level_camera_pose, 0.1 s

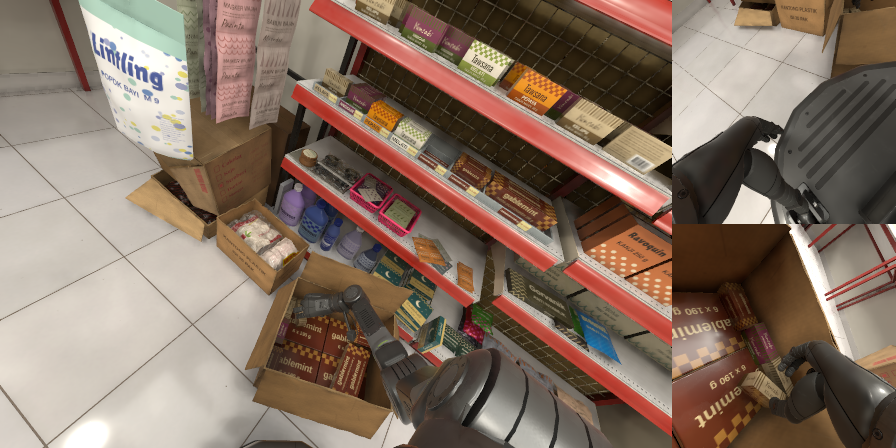R 199 848 353, -5 96 28, -98 2 -22, 40, tips 15 19 124, 24 74 125, 6 74 126, -10 40 67, -21 39 59. L -61 745 -223, 34 93 -16, 44 -31 -85, 96, tips 15 12 123, 21 -106 124, 4 -106 125, -13 -107 122, -28 -104 102. Base. Head -48 29. Camera 1049, 25 70 67, 94 -34 0
R550712338495596528402502478040t500500500i500500500m500500500r500500500l500500500 L485686194534593484544469415096t500500500i500500500m500500500r500500500l500500500 B500500500 E500500

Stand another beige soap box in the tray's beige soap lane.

R549714338497596529402503479040i501499500
